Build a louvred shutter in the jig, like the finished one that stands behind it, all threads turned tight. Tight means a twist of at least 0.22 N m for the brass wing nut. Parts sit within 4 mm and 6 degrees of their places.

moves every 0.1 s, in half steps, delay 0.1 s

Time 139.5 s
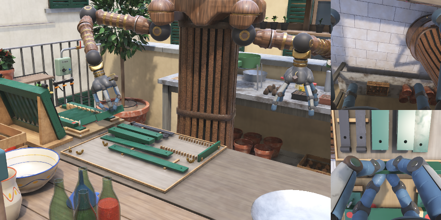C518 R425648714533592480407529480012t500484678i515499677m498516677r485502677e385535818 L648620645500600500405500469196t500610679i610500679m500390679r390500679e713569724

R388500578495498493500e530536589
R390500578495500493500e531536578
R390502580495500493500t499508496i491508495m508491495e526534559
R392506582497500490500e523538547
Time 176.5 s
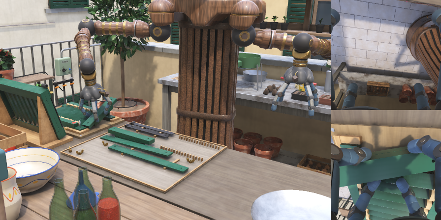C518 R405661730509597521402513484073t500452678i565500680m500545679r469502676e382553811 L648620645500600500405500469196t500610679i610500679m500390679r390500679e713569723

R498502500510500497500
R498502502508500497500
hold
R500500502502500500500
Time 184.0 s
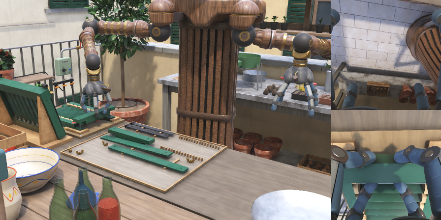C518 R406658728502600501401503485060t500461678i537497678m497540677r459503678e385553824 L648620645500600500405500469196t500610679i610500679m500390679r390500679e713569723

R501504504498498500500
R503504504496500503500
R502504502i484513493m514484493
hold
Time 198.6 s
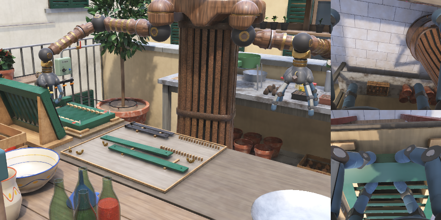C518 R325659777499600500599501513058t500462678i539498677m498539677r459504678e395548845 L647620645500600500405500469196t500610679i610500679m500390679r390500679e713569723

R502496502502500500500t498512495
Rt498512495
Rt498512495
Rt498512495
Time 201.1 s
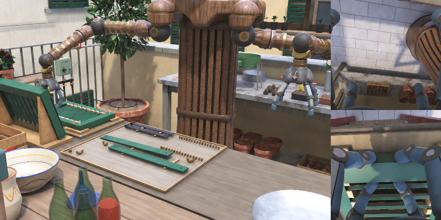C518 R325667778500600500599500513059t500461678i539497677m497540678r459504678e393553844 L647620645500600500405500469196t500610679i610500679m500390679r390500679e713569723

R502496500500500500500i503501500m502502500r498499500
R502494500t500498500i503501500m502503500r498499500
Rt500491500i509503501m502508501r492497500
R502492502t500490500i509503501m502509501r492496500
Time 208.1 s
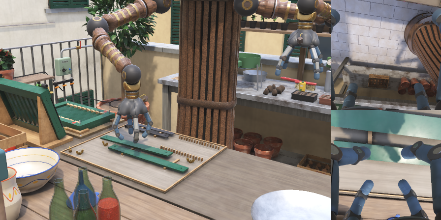C518 R467655629500600502526502404081t500449679i551500679m500551679r449500679e418544711 L648580645500600500405500469196t500610679i610500679m500390679r390500679e713529724

R530536470496510501500
R509520489
hold
R496496501
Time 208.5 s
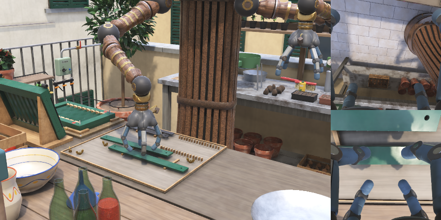C518 R475664620499600501517501402082t500449679i551500679m500551679r449500679e430550704 L648580645500600500405500469196t500610679i610500679m500390679r390500679e713529724

hold
hold
hold
hold
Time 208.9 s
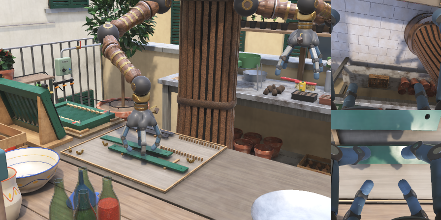C518 R475664620499600500518500402082t500449679i551500679m500551679r449500679e430550704 L648580645500600500405500469196t500610679i610500679m500390679r390500679e713529724

R496498503
hold
hold
hold
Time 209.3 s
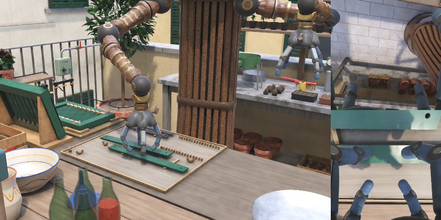C518 R475664620499600500518500402082t500449679i551500679m500551679r449500679e430550704 L648580645500600500405500469196t500610679i610500679m500390679r390500679e713529724

R504510512
R509522519500500498500
R506528515
R501530506
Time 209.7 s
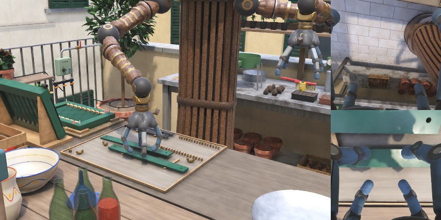C518 R476666622500600500518500402082t500449679i551500679m500551679r449500679e429552705 L648580645500600500405500469196t500610679i610500679m500390679r390500679e713529724

R499528504
R498522502
R498516502e515506492
R501510504
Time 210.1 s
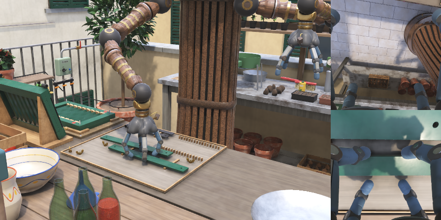C518 R476672622500600500518500402082t500449679i551500679m500551679r449500679e432556705 L648580645500600500405500469196t500610679i610500679m500390679r390500679e713529724

R498502502
R496500501
R496498499
hold
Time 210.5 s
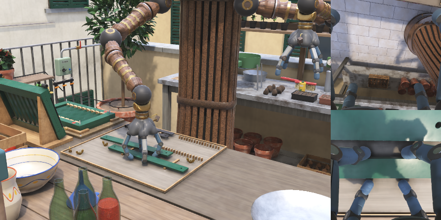C518 R476674622500600500518500402082t500449679i551500679m500551679r449500679e432556705 L648580645500600500405500469196t500610679i610500679m500390679r390500679e713529724

R498498500
hold
R499498504
R501500506
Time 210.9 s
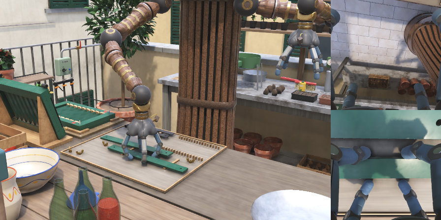C518 R475674621500600500518500402082t500449679i551500679m500551679r449500679e433556704 L648580645500600500405500469196t500610679i610500679m500390679r390500679e713529724

hold
R498502502
hold
hold
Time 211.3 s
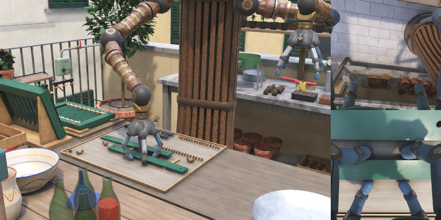C518 R475674622500600500518500402082t500449679i551500679m500551679r449500679e433556705 L648580645500600500405500469196t500610679i610500679m500390679r390500679e713529724

hold
Rt500505500i495500500m500495500r504500500
hold
Rt500505500m500495500r504500500
Rt500505500i495500500m500495500r504500500
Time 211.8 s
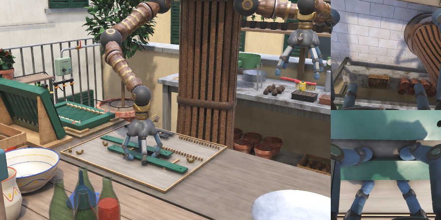C518 R475675622500600500518500402074t500454679i547500679m500547679r452500679e433556705 L648580645500600500405500469196t500610679i610500679m500390679r390500679e713529724

Rt500505500i495500500m500495500r504500500
Rt500505500i495500500m500495500r504500500
Rt500499500i500500499m500500499r501500500
Rt500504498i494500497m500493497r506500498
Rt500509496i487501495m501486495r513499495
Rt500513495i482501494m501482494r518499494
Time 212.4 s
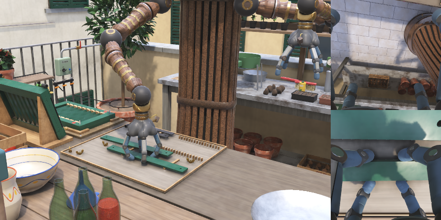C518 R475675621500600500518500402067t500457679i544499678m500543678r455501679e433556705 L648580645500600500405500469196t500610679i610500679m500390679r390500679e713529724

R500488502
R500470502i486503495m503485495r514496495
R484450516i487505496m504486495
R457434538m505486495r513494496e439460527
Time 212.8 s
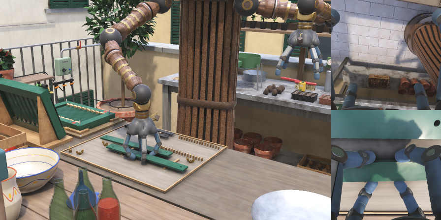C518 R476672621500600500518500402060t500460678i539497677m497539678r459503677e432555705 L648580645500600500405500469196t500610679i610500679m500390679r390500679e713529724

R432436560i487506495r513493495e420456547
R410456579e412466567
R399470587e414474581
R397474589i487507495m506486495r513492495e421474584
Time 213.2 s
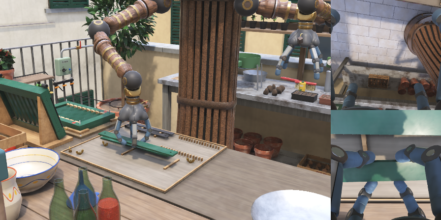C518 R462660633500600499518499402060t500460678i539497677m497539678r459503677e414546716 L648580645500600500405500469196t500610679i610500679m500390679r390500679e713529724

R399474589e427476589
R399476589e434474592
R397478589i488508495m507486495r513491495e440468593
R397480589e448468592
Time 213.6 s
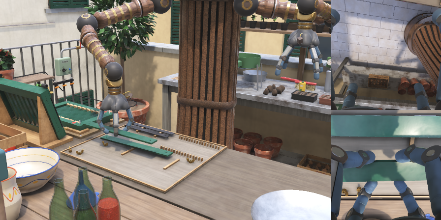C518 R443655650500600499518499402060t500460678i539498677m497540678r459502677e396539737 L648580645500600500405500469196t500610679i610500679m500390679r390500679e713529724

R397482589502502500500i487509495m508486495r513490495e455474597
R397482589e461478600
R397488589e469476595
R397490589i487509495m509486494r513489494e475474594
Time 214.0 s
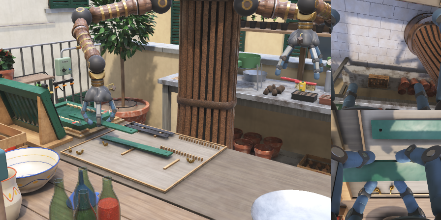C518 R417650672500600500517499401060t500460678i539498677m498540678r459502677e386533760 L648580645500600500405500469196t500610679i610500679m500390679r390500679e713529724

R399492589500500500500e481476594
R399494589e486478589
R399498589e491482584
R397500587i487510495m510486494r513489495e496488575
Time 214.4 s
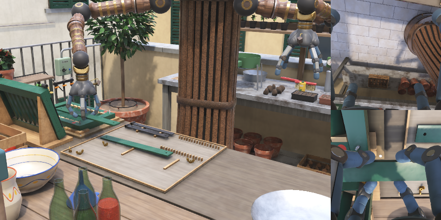C518 R395649691501600499517499401060t500460678i539498677m498540678r459502677e381527782 L648580645500600500405500469196t500610679i610500679m500390679r390500679e713529724

R399502587e500492573
R399504589e503496568
R401504588e505496562
R399504589500502500500i487511494m511486494e506496556
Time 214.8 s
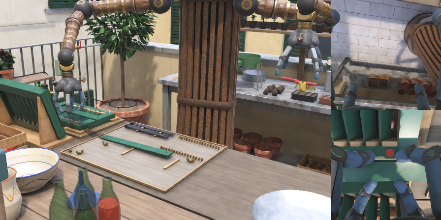C518 R372650710501600500517499401060t500460678i539498678m498540678r459502677e381525800 L648580645500600500405500469196t500610679i610500679m500390679r390500679e713529724

R405508584
R411514575
R437524557
R466532533e505522503
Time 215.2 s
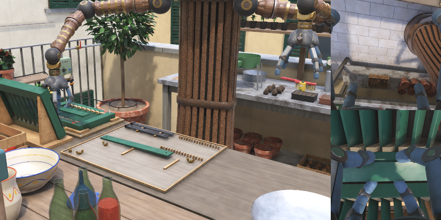C518 R351652729501600499516499401060t500460678i539498677m498540678r459502677e383527812 L647580645500600500405500469196t500610679i610500679m500390679r390500679e713529723

R489526512e501512492
R500510502
hold
hold
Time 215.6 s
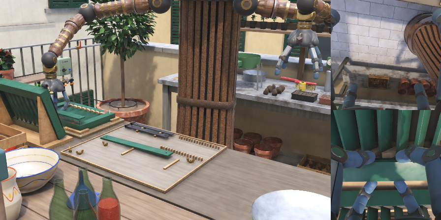C518 R346658733501600499516499401060t500460678i539498677m498540678r459502677e383530812 L647580645500600500405500469196t500610679i610500679m500390679r390500679e713529723

hold
hold
hold
hold
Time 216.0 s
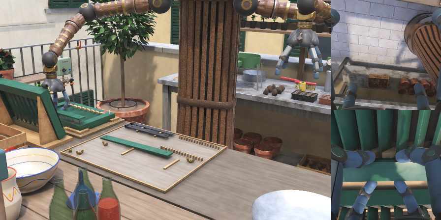C518 R346657733501600500516500401060t500460678i539498677m498540678r459502677e383530812 L647580645500600500405500469196t500610679i610500679m500390679r390500679e713529724

hold
R506500501
R510502501498500498500
R512502500
R508502499
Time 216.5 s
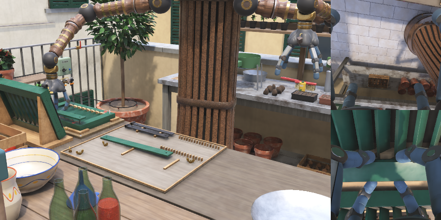C518 R347658733501600499516499401060t500460678i539498677m498540678r459502677e383530813 L647580645500600500405500469196t500610679i610500679m500390679r390500679e713529723

R502504502
R496504503
R494504503498498500500
R494504503
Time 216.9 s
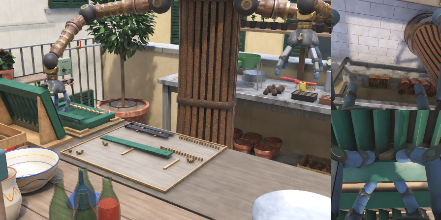C518 R347659733502600499516498401060t500460678i539498677m498540678r459502677e384532813 L647580645500600500405500469196t500610679i610500679m500390679r390500679e713529723

R498504502
R504504499500502500500
R506504497
R504502497500502502500
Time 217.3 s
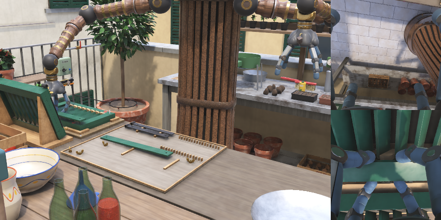C518 R347660733502600498516498401060t500460678i539498677m498540678r459502677e384533812 L647580645500600500405500469196t500610679i610500679m500390679r390500679e713529723

R502502500
R503502504502500502500
hold
hold
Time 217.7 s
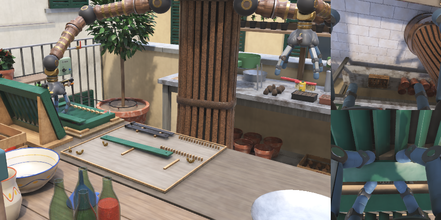C518 R347662732500600499516499401060t500460678i539498677m498540678r459502677e384533812 L647580645500600500405500469196t500610679i610500679m500390679r390500679e713529723

hold
R500508502t500505498i493504498m504493498r507496498
R500518502t500499500i499500500m500499500r501500500
R502516502i501500500m500501500r499500500
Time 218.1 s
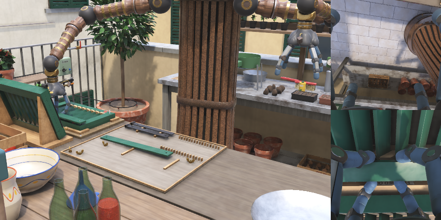C518 R347663733501600500516499401061t500460678i540498677m497540678r459502677e384534811 L647580645500600500405500469196t500610679i610500679m500390679r390500679e713529723

R500508502t500498500i502501500m501502500r498499500
Rt500498500i503501500m501502500r498499500
R502500502t500497500i503501501m501503500r498499500
R502498500t500493500i509502501m502508500r493498500
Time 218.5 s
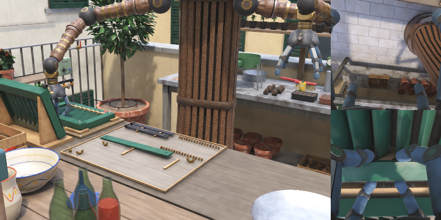C518 R347665733501600500516499401066t500457678i541497677m497543678r456503678e384536811 L648580645500600500405500469196t500610679i610500679m500390679r390500679e713529723

R502496502i512503502m503509501r492498501
R500494502t500495501i513503502m502506501r494498501
R500490502i506501501r498499501
R502478502i501500500e496480499
